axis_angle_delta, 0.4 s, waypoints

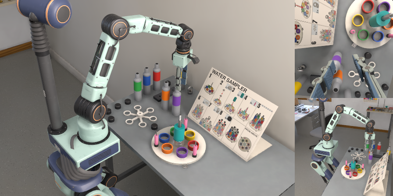R 525 -46 245, 0 0 -100, -94 -34 0, 49. Base. Camera -561 -1100 1264, 51 62 -59, 77 -64 0

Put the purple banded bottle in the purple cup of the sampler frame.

position: 2.9 5.2 -1.8; rotation: 0.26 -0.14 -0.95 0.5
base: 0.0 0.0 0.0
